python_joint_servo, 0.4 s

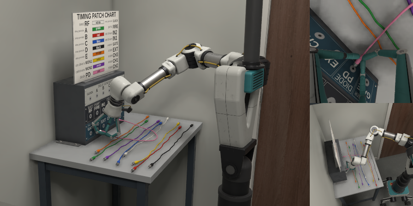R joints 96 31 -118 99 63 -61 -37, 707 -129 4, 40 -7 -92, -39 89 -23, 6, tips 0 -11 166, 5 6 166, -5 8 166. Torso joints 363. Base. Camera -414 1269 656, 50 -83 -26, -85 -52 2
arm.servo_j([1.672, 0.546, -2.054, 1.727, 1.094, -1.068, -0.644])
arm.gripper.move(0.006)
arm.move_thumb(0.000, -0.011, 0.166)
arm.move_index(0.005, 0.006, 0.166)
arm.move_middle(-0.005, 0.008, 0.166)
torso.move(0.363)
base.move(0.000, 0.000, 0.000)

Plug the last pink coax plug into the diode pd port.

arm.servo_j([1.674, 0.544, -2.046, 1.714, 1.097, -1.063, -0.652])
arm.gripper.move(0.000)
arm.move_thumb(0.000, -0.002, 0.162)
arm.move_index(-0.001, 0.000, 0.162)
arm.move_middle(0.001, 0.000, 0.161)
